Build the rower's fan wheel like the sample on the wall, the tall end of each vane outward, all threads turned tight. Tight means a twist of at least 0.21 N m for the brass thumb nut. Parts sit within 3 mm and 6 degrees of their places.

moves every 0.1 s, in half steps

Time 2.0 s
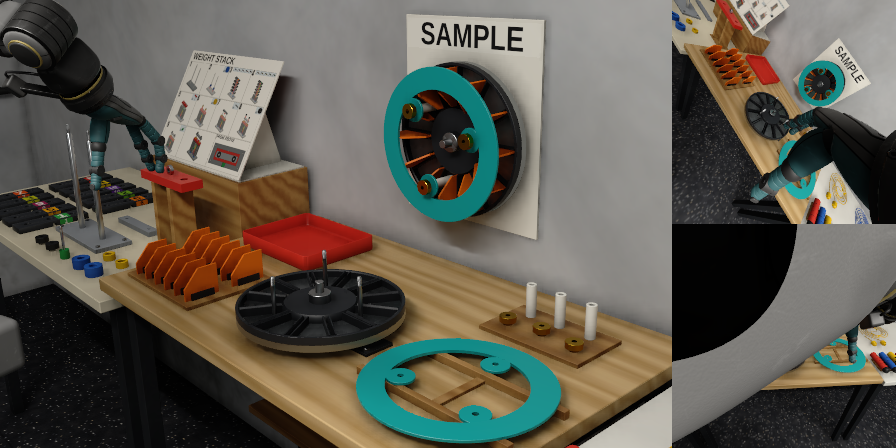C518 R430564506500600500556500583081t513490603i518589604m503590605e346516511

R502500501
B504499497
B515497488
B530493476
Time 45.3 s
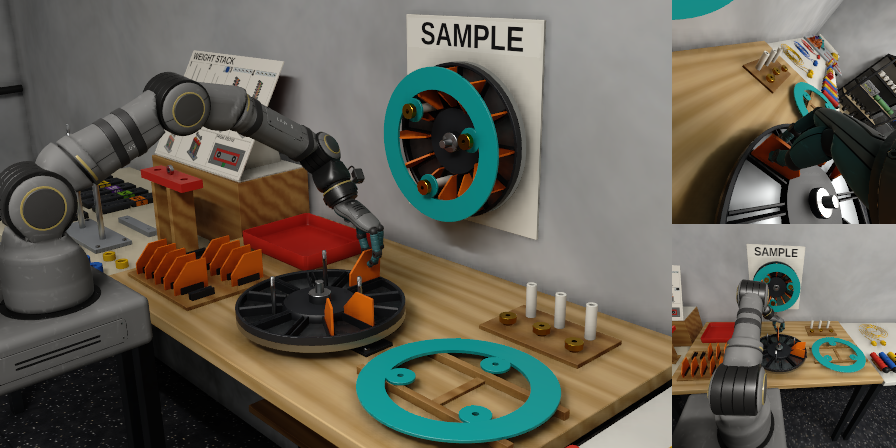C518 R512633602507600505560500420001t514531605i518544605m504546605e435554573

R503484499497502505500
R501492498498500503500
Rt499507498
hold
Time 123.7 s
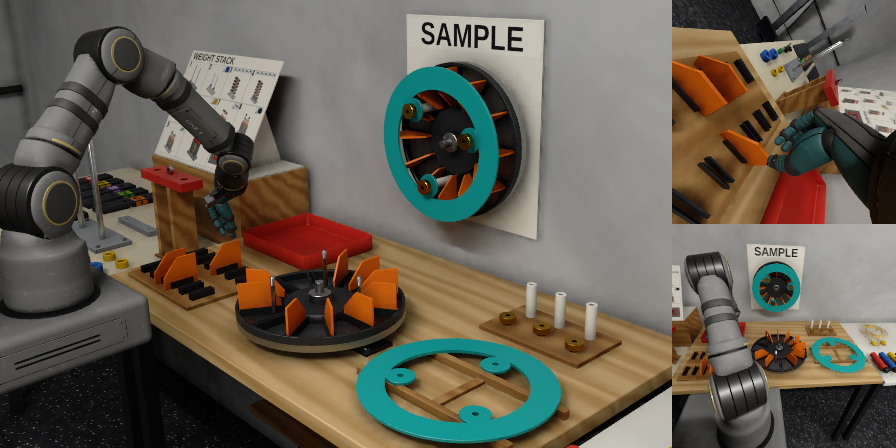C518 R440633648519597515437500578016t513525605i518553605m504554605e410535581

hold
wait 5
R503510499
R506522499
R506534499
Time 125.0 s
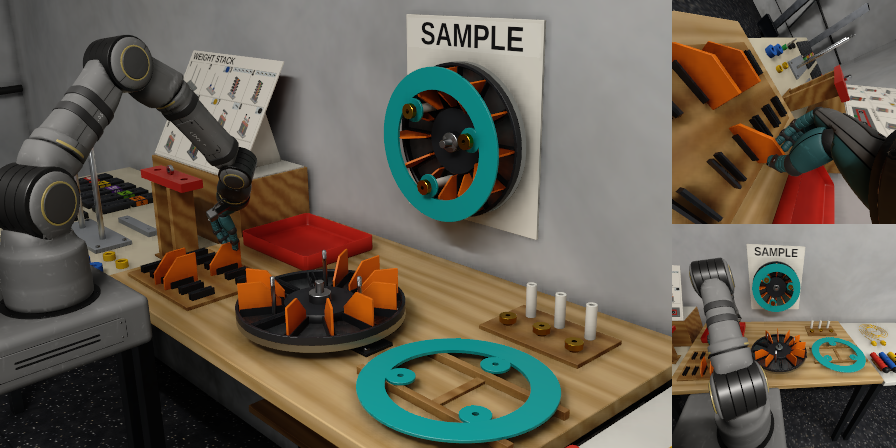C518 R441640648519597515437500578016t513525605i518553605m504554605e412539583

hold
hold
hold
Rt500504500i500497500m500497500
Rt500506500i500495500m500495500
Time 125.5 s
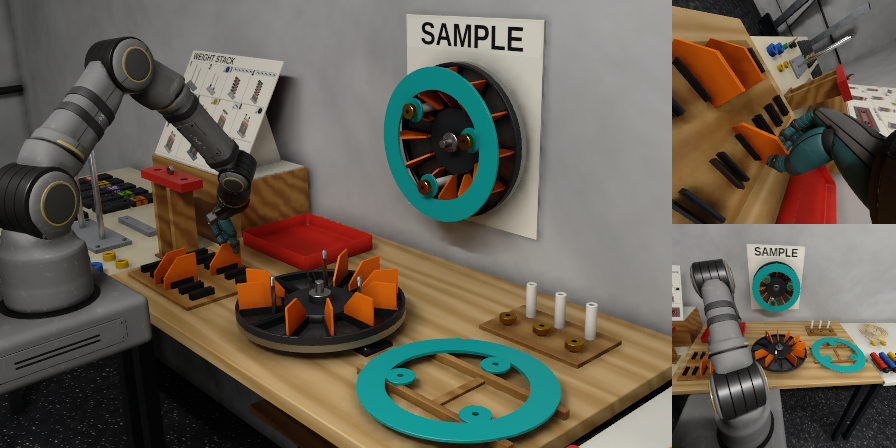C518 R441641648519597515437500578015t513526605i518553605m504553606e413539583

Rt500506500i500494500m500494500
Rt500506500i500494500m500494500
Rt500505500i500494500m500494500
Rt500505500i500494500m500494500
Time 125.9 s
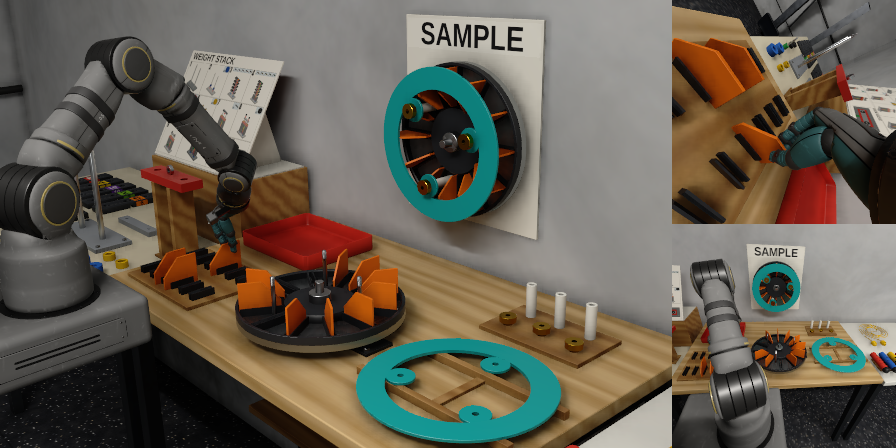C518 R441641648519597516437500578002t513532605i518546606m504546606e413539583

Rt500504499i500497499m500499499
Rt500507497i500497498m500499498
R501498498
R501480498
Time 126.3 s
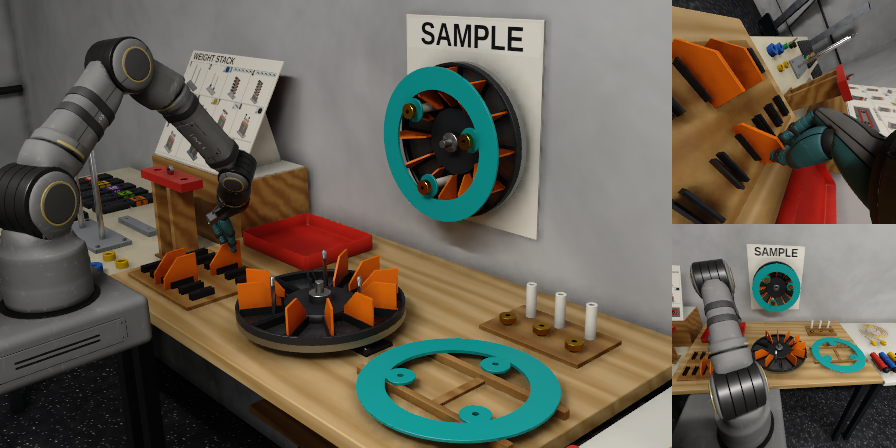C518 R441641648519597515437500578001t513533605i518546606m504546605e413539583

R501458498
R501424498500506500500
R501402498499512502500
R502400497499526502500
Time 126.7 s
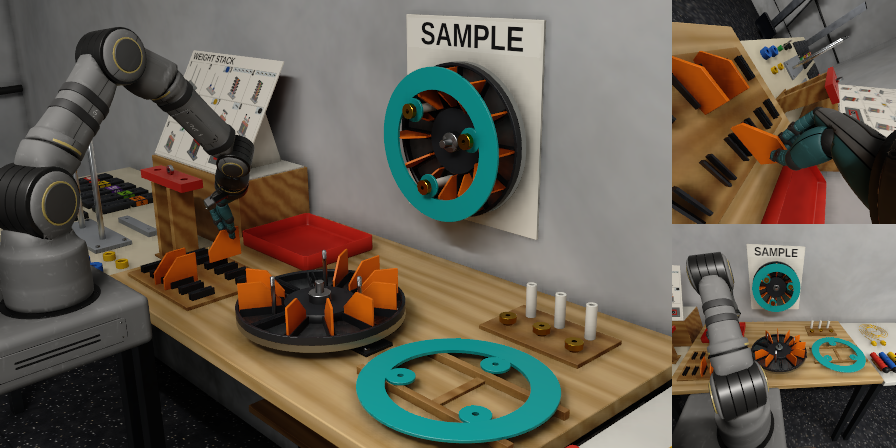C518 R441632648520597515439500579000t513533604i518546605m504546605e409534579

R501416496499538502500
R506432492500546500500
R506442487500548500500
R509446480499550502500
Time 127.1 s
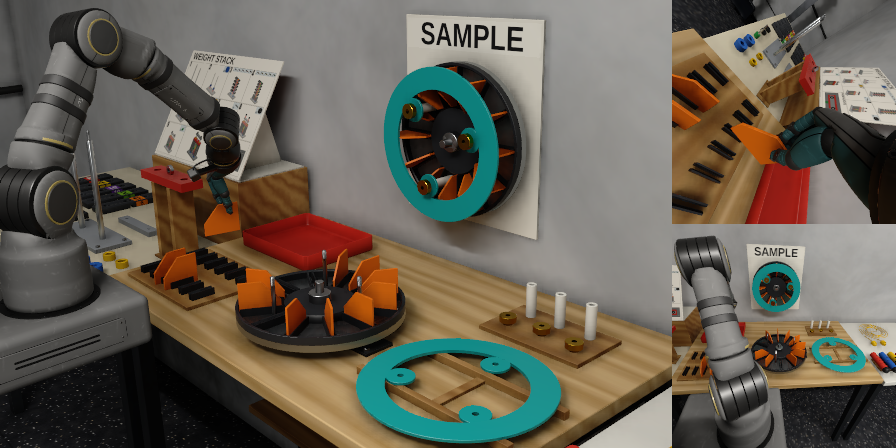C518 R441619647522597510458500591000t513533604i518546605m504546605e403527573

R512452472499550502500
R514456466499550502500
R517462461500550500500
R518468457500550500500
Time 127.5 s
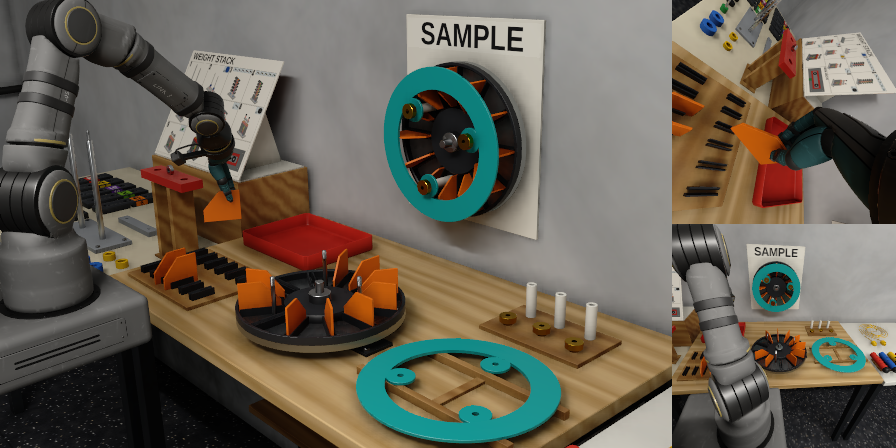C518 R443612642523597503485500599000t513533604i518546605m504546605e397522565

R520476453500550500500
R520482450501550503500
R521488449501550503500
R524492448501550503500
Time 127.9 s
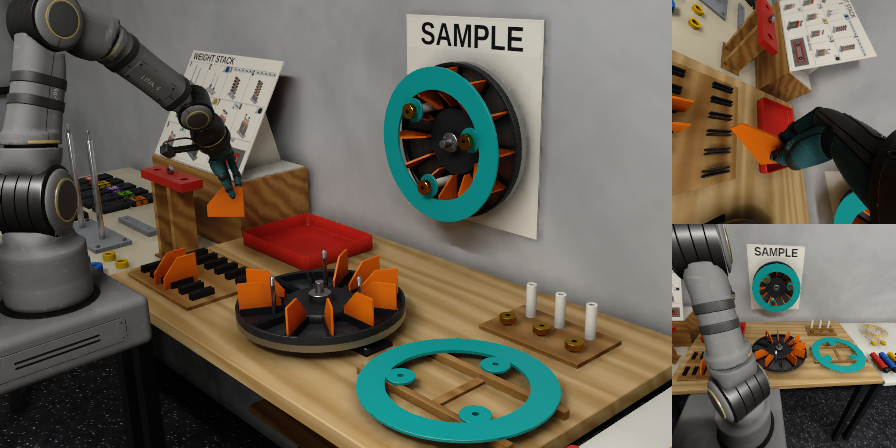C518 R446608634522597497514500599000t513533604i518546605m504546605e393519559

R524496448500550500500t501505498i499496498
R525498447500550500500
R522500447500550500500e462498495
R520500446499550502500
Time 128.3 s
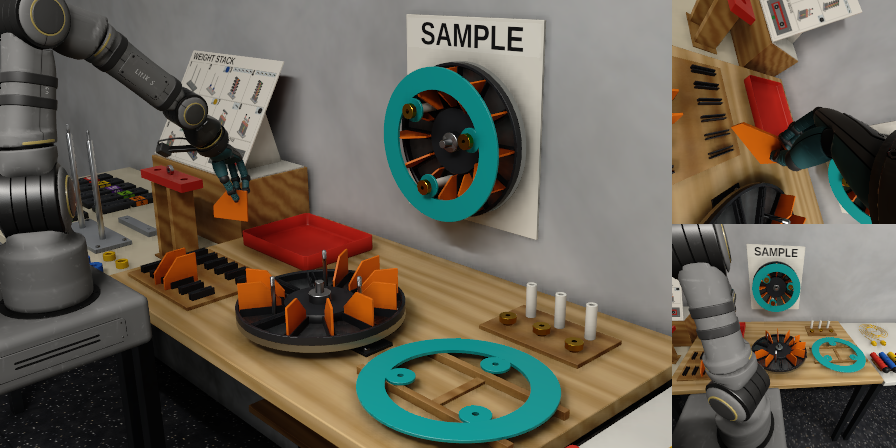C518 R450608626521597492537500593001t513533604i518546605m504546605e389518556

R520500446499550502500
R520498446500552500500
R523498446502552501500
R520498446503552499500
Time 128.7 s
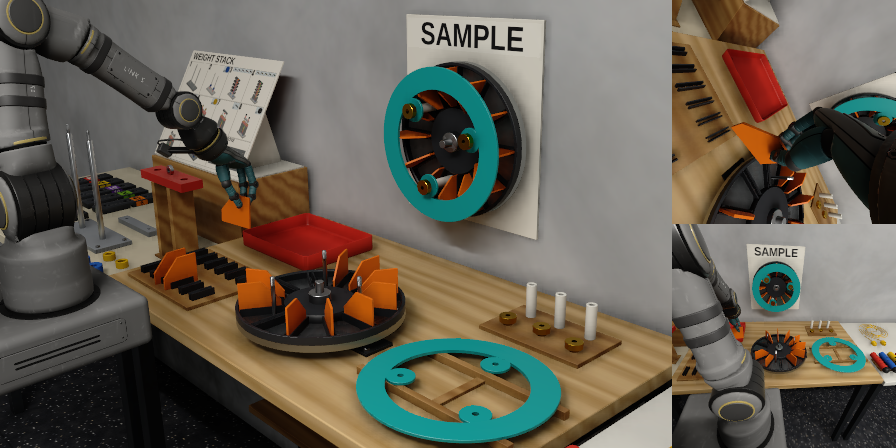C518 R453608616516598486565501576001t513533604i518546605m504546605e380519559

R520496446502550501500
R519498445500550500500
R517498444500550500500
R517500444500550500500
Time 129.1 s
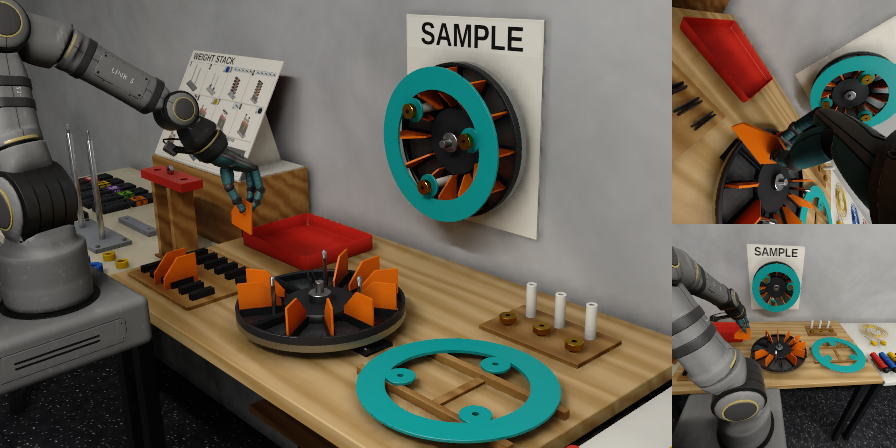C518 R455608608512598483581500558001t513533604i518546605m504546605e371522564

R517500444500550500500
R517500444500550500500
R516500443500550500500
R516500443500550500500
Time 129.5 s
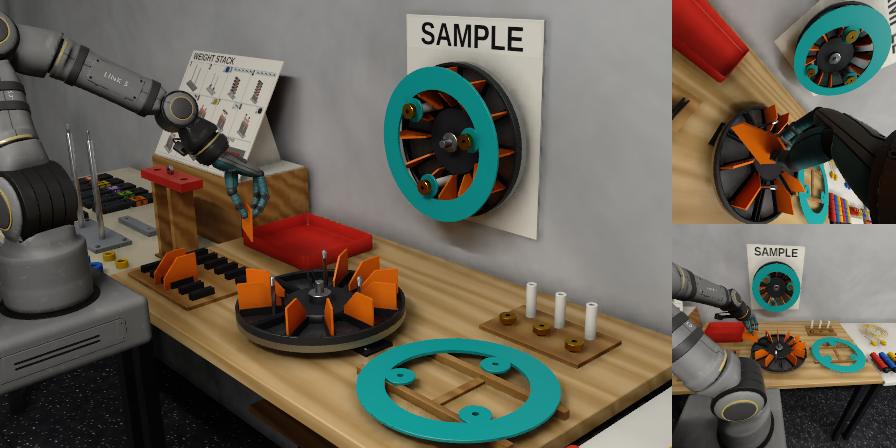C518 R458608599506598481595500533001t513533604i518546605m504546605e365528571

R514500441500550500500
R516500443500550500500
R513500443500550500500
R513500443502550501500
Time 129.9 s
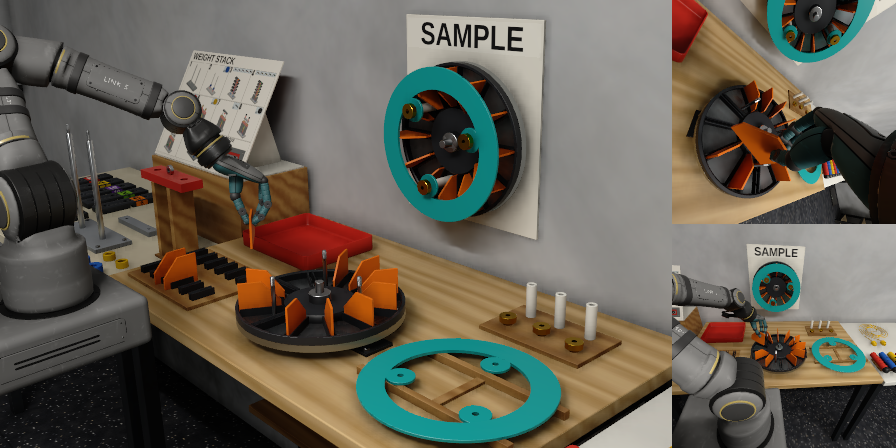C518 R460608588500598480600500501001t513533604i518546605m504546605e362533577

R513500443502548501500
R514498441500548500500
R514500441500550500500
R514500441501550498500
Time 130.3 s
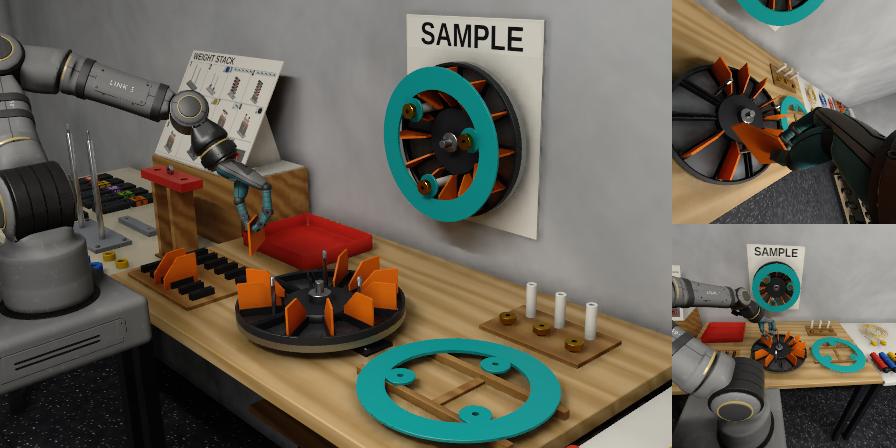C518 R461608579495598482596500474001t513533604i518546605m504546605e363538583

R513504443501550498500
R513510443501550498500
R512516445500550500500
R511526449500550500500
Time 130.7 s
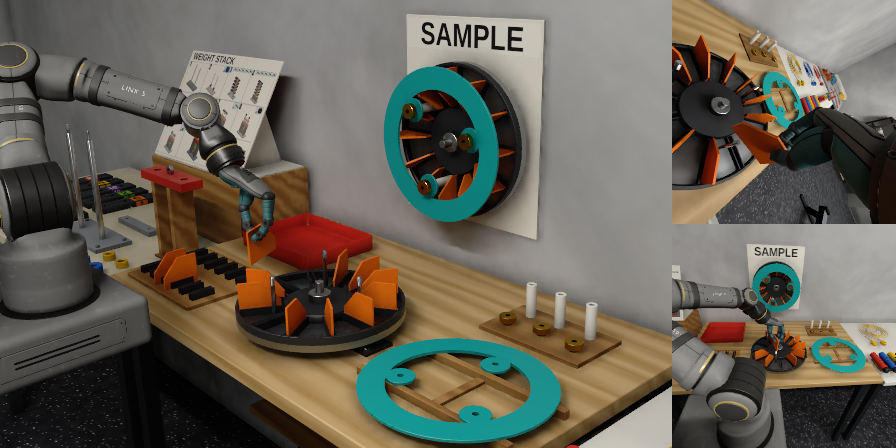C518 R463609570491598485585500447001t513533604i518546605m504546605e368542589

R511536456500548500500
R507554469500546500500
R505570479500542500500e543550540
R502582490500528500500
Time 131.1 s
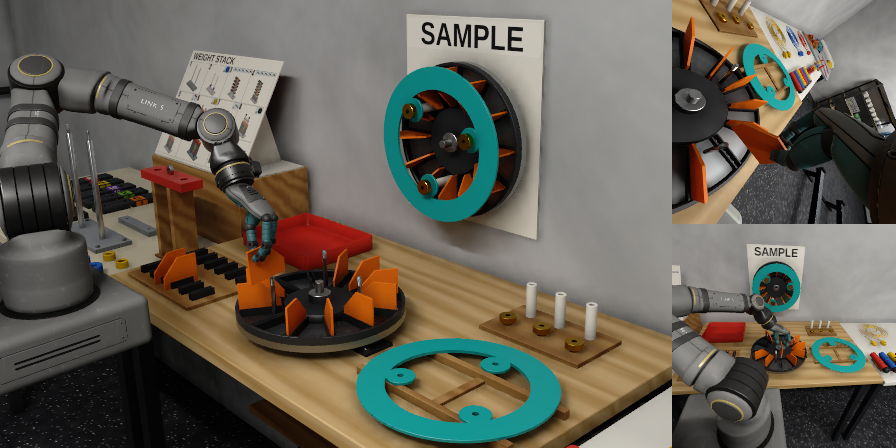C518 R464617564487598488568500427001t513533604i518546605m504546605e375549596

R502582497
R501568498
R501548498
R501526498
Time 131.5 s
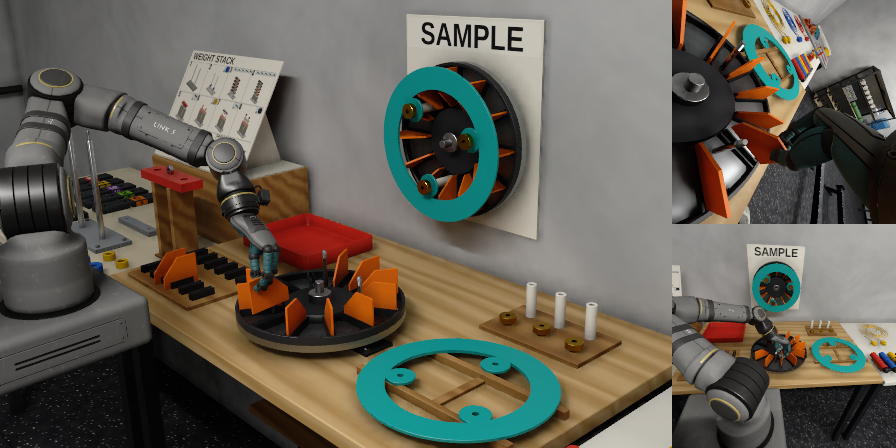C518 R464629564486598488563500423001t513533604i518546605m504546605e379554599

hold
hold
hold
R502504501
R503510502501498503500
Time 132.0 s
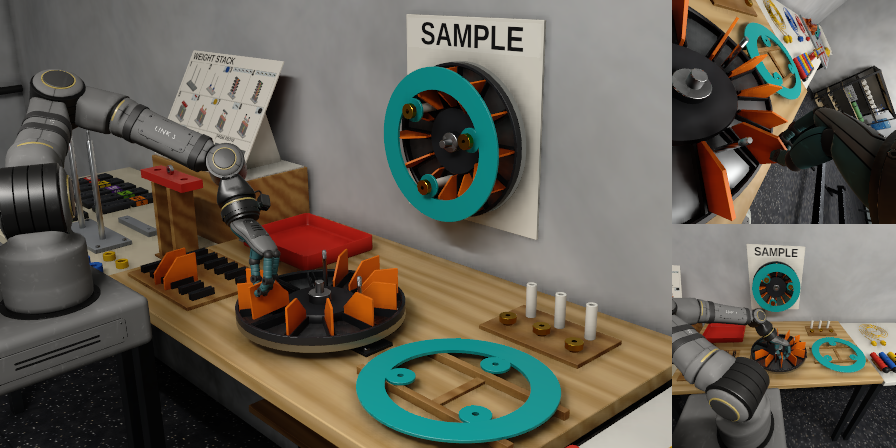C518 R464630564486598489563500423001t513533604i518546605m504546605e380555599

R504514501
R503516499
R501514498500500500500
R498516496
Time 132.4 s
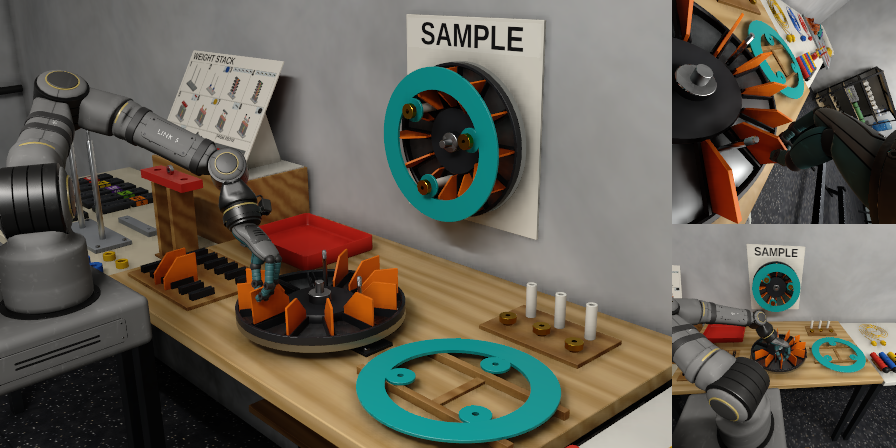C518 R464633564485598488564501423001t513533604i518546605m504546605e381555600

R498516499498500503500
R502516501494500508500
R505514506493500510500
R505512506492500509500
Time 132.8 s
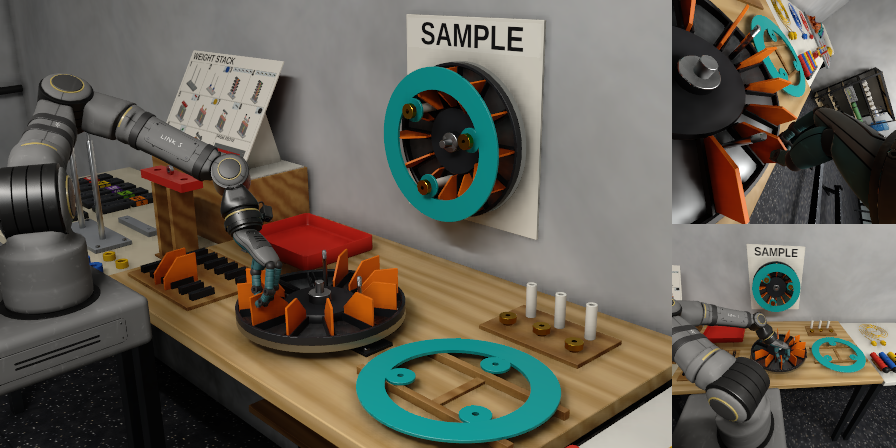C518 R464635564482597486564501423001t513533604i518546605m504546605e383557601

R505508503
hold
hold
hold
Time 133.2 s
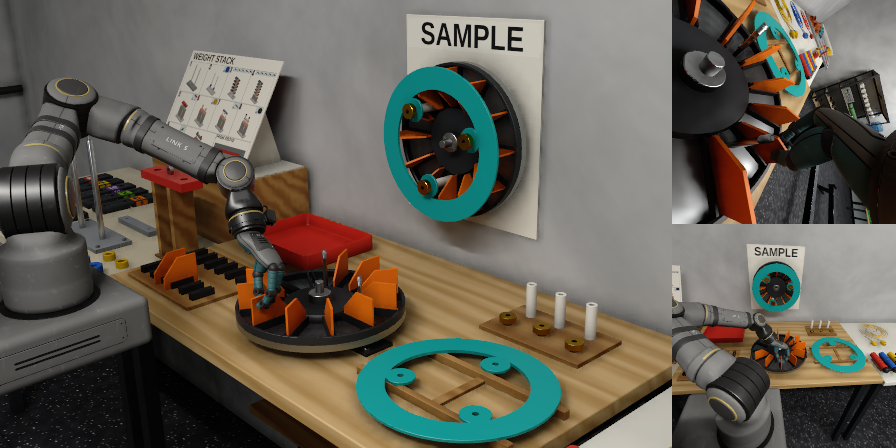C518 R465636564480597484564500423001t513533604i518546605m504546605e384559601

hold
hold
R502502501
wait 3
Rt500503500i500498500
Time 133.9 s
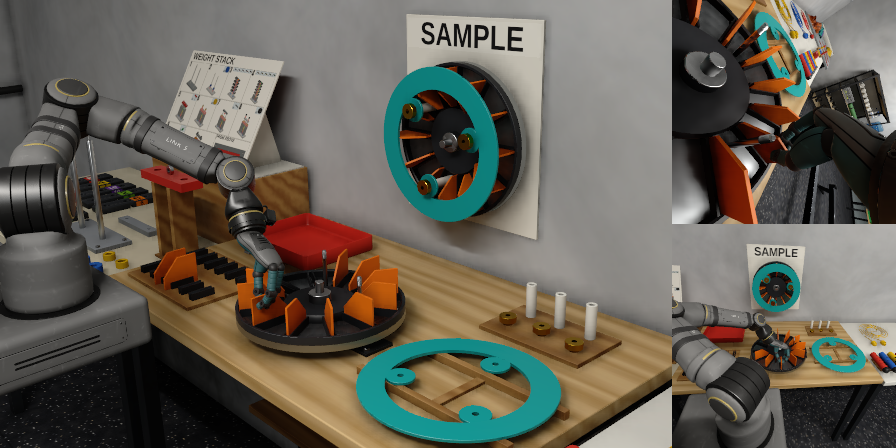C518 R465636564480597484564500423000t513533604i518546605m504546605e384559601

Rt501500500i500499500m500499500
Rt500499500i500501500m500501500
Rt500498500i500502500m500502500
Rt500498500i500503500m500503500
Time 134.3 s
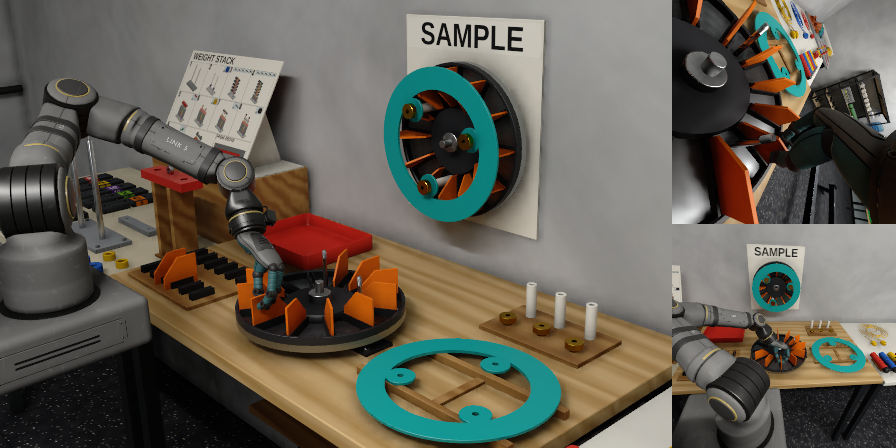C518 R465636565480597484564500423004t513531605i518547605m504547605e384559601

Rt500497500i500503500m500504500
Rt500495500i500505500m500506500
hold
hold
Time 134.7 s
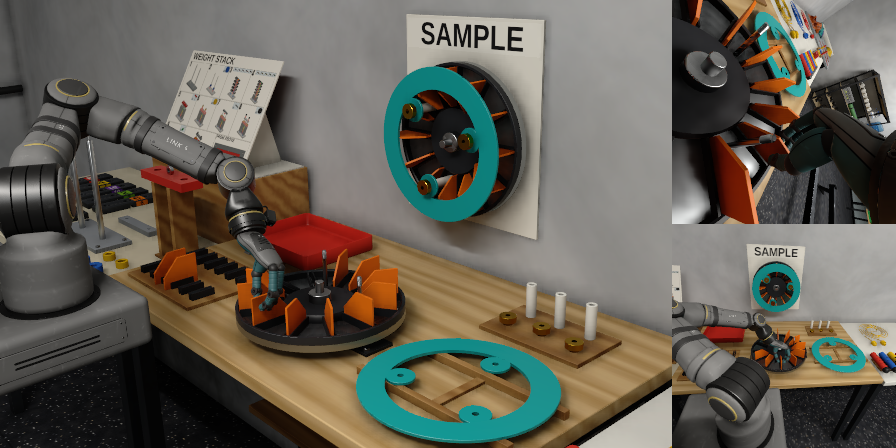C518 R465636564480597484564500423014t513526605i518552605m504553605e384559601

Ri500502500
R500490500t500499500
R500474500
R499444502
R495414507504500498500
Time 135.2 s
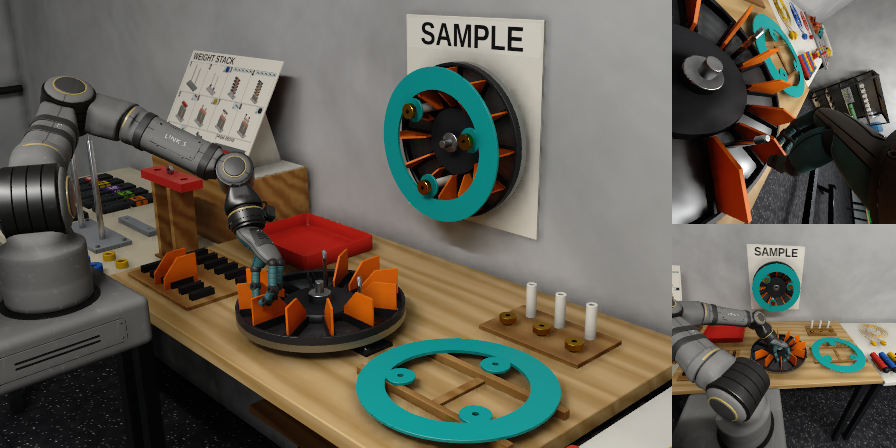C518 R464633565481597484564500423016t513525604i518553605m504554605e383557601

R481408528506500495500
R459428559508500491500e422482480
R440460587508502489500
R430482605509502487500
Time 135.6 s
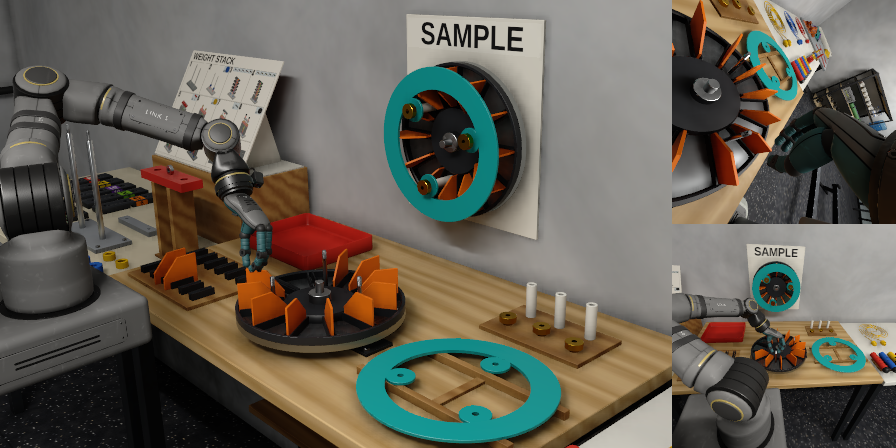C518 R459621572485598488564500423016t513525604i518553605m504554605e372553597

R427494612511502488500
R425498611511500488500
R425500611511500488500
R425500611511500488500
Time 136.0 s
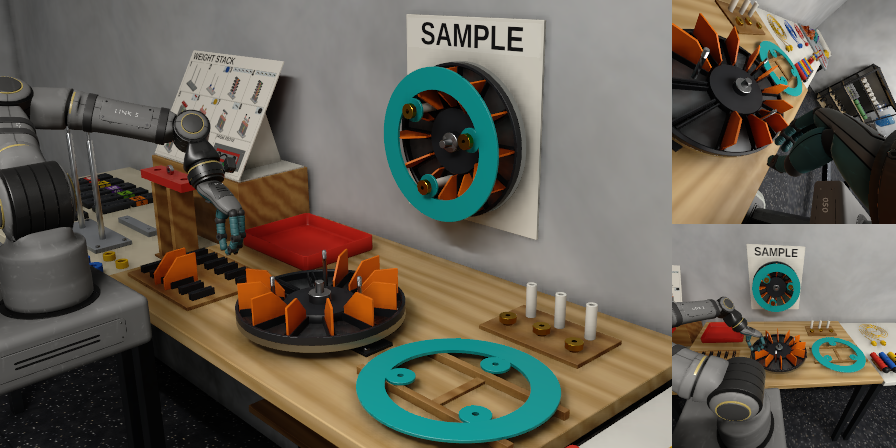C518 R447620591492599493564500423016t513525604i518553605m504554605e358556593

R425500611511500488500
R425500611511500488500e449530479
R425502611511500488500
R425502611512500489500
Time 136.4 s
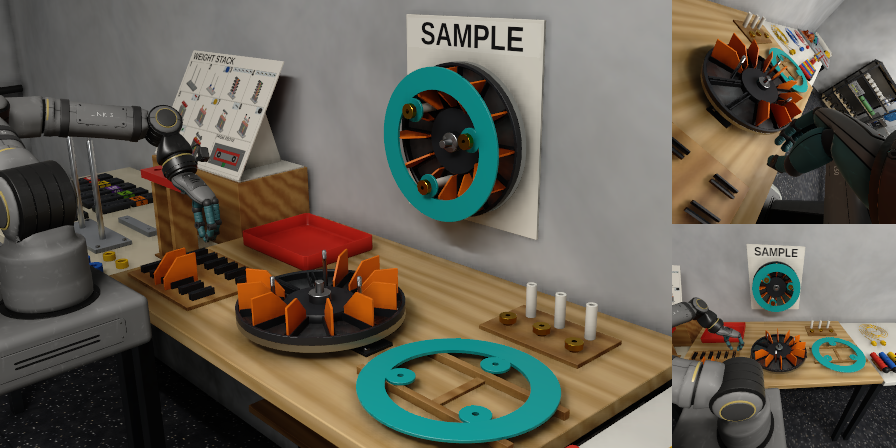C518 R435620609500600499564499423016t513525604i518553605m504554605e349561590

R427512608512500489500
R432528601512500489500
R445546583511502488500
R461562560510500490500
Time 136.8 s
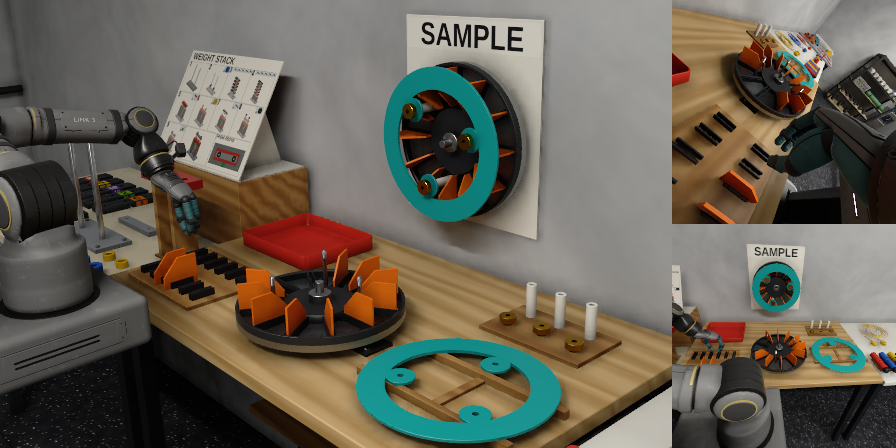C518 R423624627507600505563500423016t513525605i518553605m504554605e345566589

R478560536507500493500
R491550516505500496500e495534504
R498532506
hold
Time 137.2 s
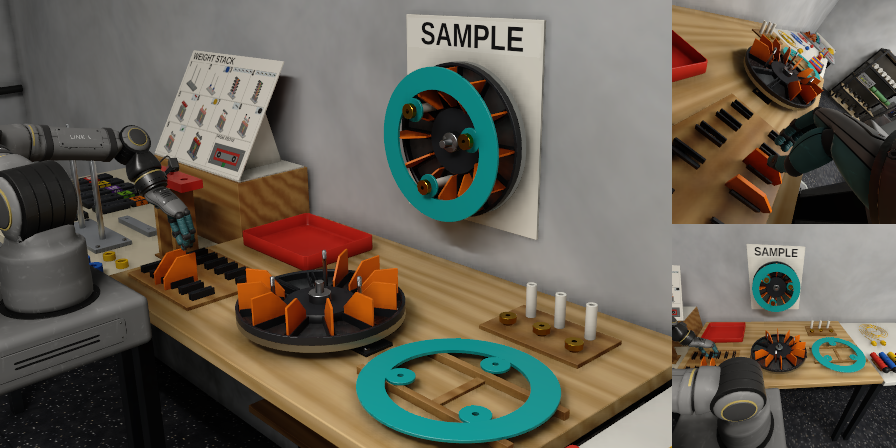C518 R421632631511599508563500422016t513525604i518553605m504554605e344572590

R501506498
hold
hold
hold
R503508499
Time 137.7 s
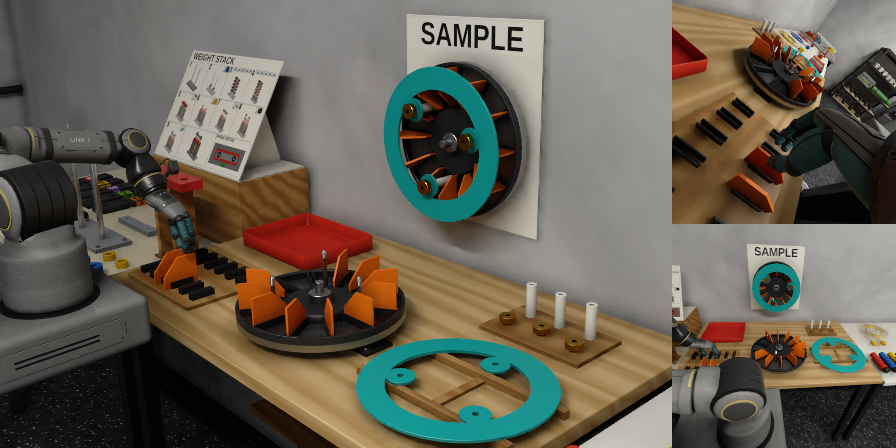C518 R420633631511599509563500422016t513525604i518553605m504554605e344572589

R503520499
R504534501
R503540499
R503536499
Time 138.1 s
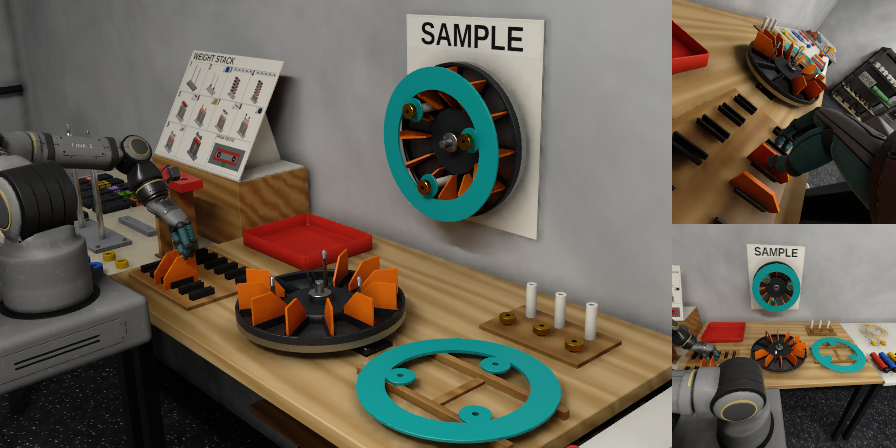C518 R421638631511599509563500422016t513525605i518553605m504554605e345574590

R503526499
R503516499
hold
hold
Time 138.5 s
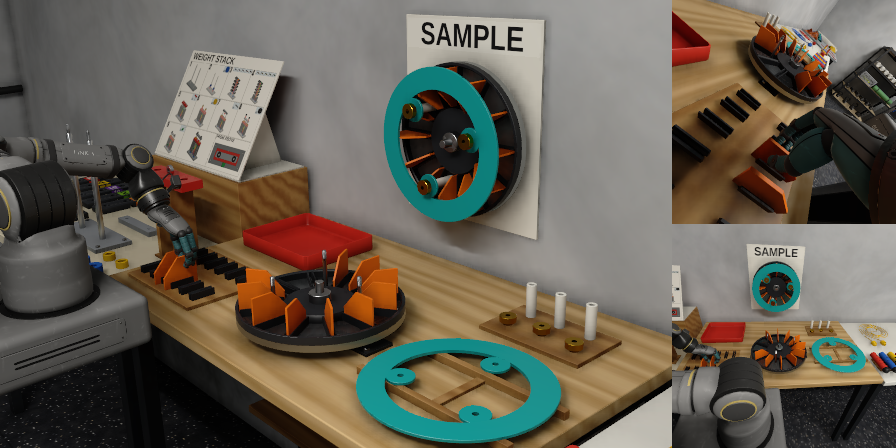C518 R421641631511599509563500422016t513525604i518553605m504554605e345576591

hold
Rt500503500i500498500m500498500
Rt500505500i500495500m500495500
Rt500505500
Rt500505500i500495500m500495500
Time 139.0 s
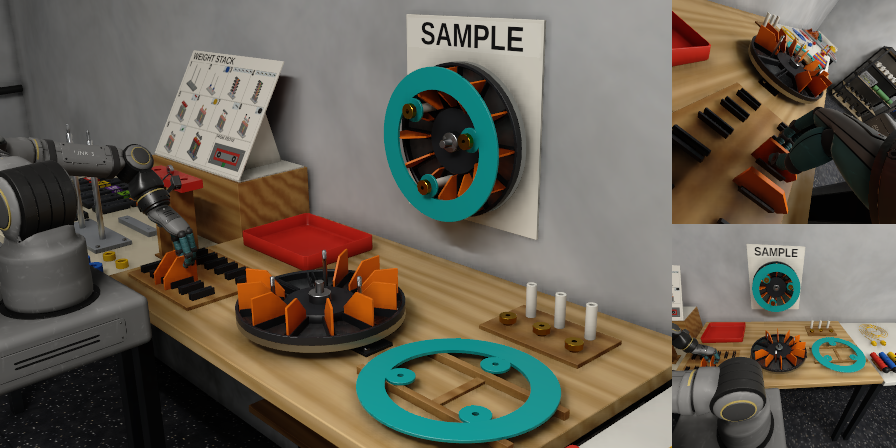C518 R421641631511599509563500422008t513529605i518550605m504550605e345576591

Rt500505500i500495500m500495500
Rt500505500i500495500m500495500
Rt500505500i500494500m500495500
Rt500503499i500498499m500499499
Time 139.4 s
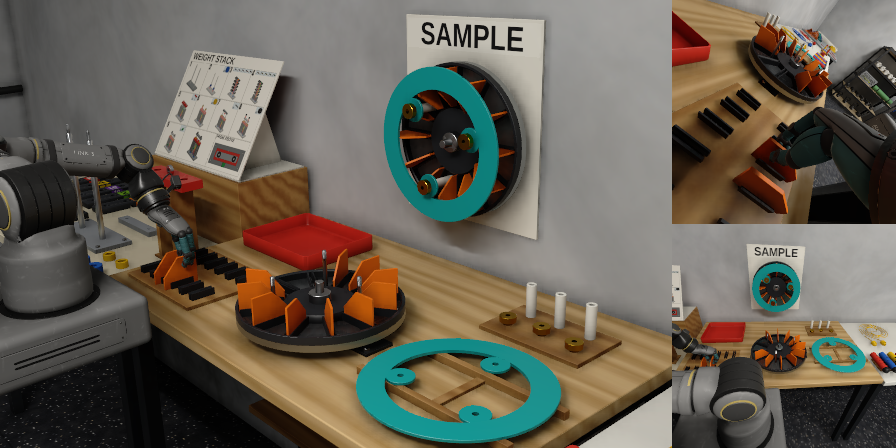C518 R421641631511599509563500422001t513532605i518546606m504546606e345575591

Rt501507497i500497498
hold
R501496498t501509497i499495498m500496499
R501482498t500507498
